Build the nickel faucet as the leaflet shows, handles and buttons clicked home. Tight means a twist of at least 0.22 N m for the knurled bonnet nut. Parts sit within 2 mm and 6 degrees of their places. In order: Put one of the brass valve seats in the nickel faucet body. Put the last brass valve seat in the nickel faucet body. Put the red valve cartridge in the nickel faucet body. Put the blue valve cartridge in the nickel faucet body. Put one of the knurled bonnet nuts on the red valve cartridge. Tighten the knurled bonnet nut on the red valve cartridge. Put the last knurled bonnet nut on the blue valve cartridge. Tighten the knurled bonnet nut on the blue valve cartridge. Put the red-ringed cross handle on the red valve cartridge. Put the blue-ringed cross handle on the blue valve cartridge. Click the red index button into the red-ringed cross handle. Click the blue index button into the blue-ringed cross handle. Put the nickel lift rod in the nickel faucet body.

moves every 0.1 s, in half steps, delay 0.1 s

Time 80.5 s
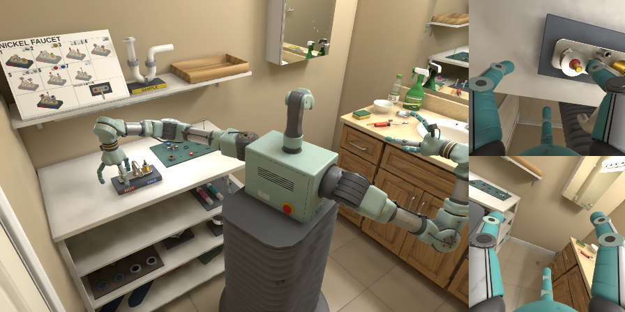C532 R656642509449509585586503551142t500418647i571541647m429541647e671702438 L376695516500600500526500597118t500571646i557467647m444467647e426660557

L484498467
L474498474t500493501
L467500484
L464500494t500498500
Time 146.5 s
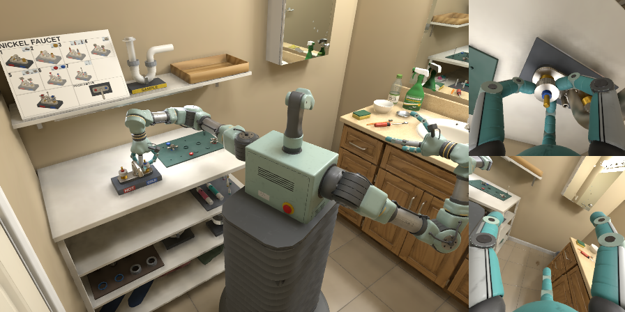C532 R656642509449509585586503551142t500418647i571541647m429541647e671702437 L396699544501600500505500400031t500523632i516482632m477495632e448657587

Li480528475m533504476
Lt500489493i488517489m520503489
Lt500500499i499500500m501500500
Lt500502500i501499500m499499500
Lt500503500i502499500m497498500
L500498498t500504500i504499500m496498500
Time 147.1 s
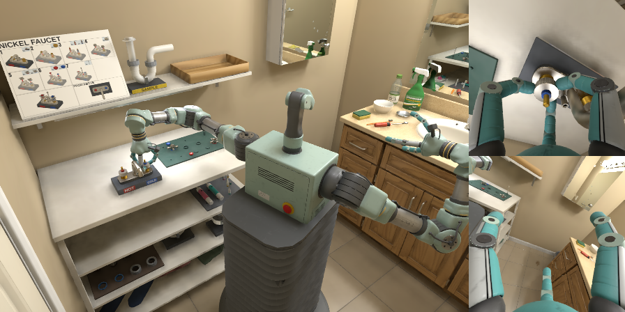C532 R656642509449509585586503551142t500418647i571541647m429541647e671702437 L396699544501600500505500400033t500524632i516480632m477495632e447657587

Lt500507501i507499500m495495500
Lt500507500i507502500m498494500
Lt500506500i506504500m500494500
Lm501495500
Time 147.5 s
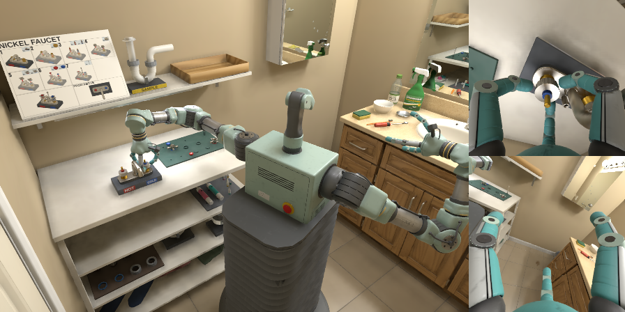C532 R656642509449509585586503551142t500418647i571541647m429541647e671702437 L396700544500600500504500400043t500529632i523480632m472490632e448657587

Li502502500
Li501501500
Lt500502501
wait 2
L498494494500468500500
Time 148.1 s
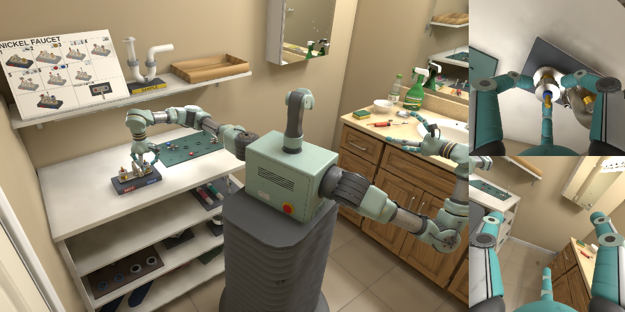C532 R656642509449509585586503551142t500418647i571541647m429541647e671702437 L396700545500600500504500400046t500532633i526484633m473485632e448657588

L498496494500436500500t500501500
L500498496502412498500
L502498498502414500500t500498500
L502498500500440500500
